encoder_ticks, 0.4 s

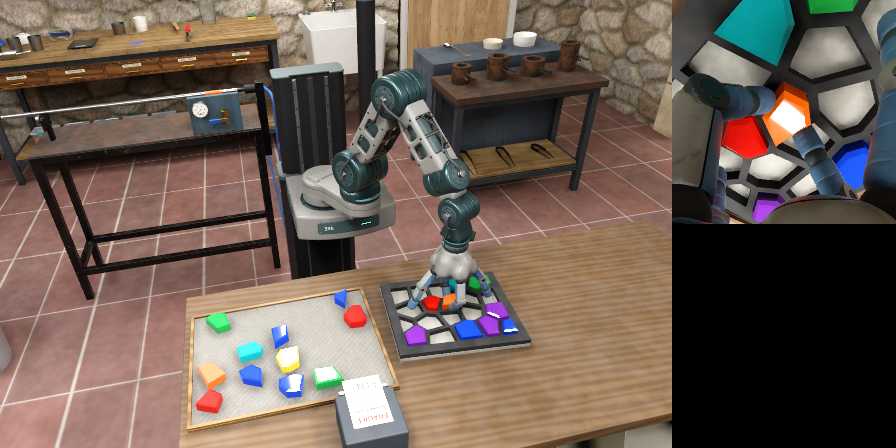R joints -26 -4 23 124 0 33 31, 489 230 842, 0 0 -100, 100 -2 0, 28, tips 0 -23 157, 98 0 156, 0 24 157, -98 0 156. Torso joints 584. Base. Camera 1409 -202 1729, -82 14 -55, 20 98 -5
1753,2007,2307,3461,2052,2425,2397,28,0,-23,157,98,0,156,0,24,157,-98,0,156,584,0,0,2048

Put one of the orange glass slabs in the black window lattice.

1753,2007,2307,3460,2051,2425,2397,35,0,-27,157,98,0,156,0,29,157,-98,0,155,584,0,0,2048
